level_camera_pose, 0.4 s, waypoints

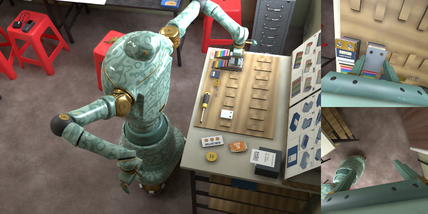R -254 1473 652, 0 100 0, -52 0 -86, 110. L 296 1621 1447, 0 100 0, -25 0 -97, 51. Base. Camera 1701, -8 82 57, 100 9 0
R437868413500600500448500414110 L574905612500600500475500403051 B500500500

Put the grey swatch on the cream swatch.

L574906612500600500475500403042
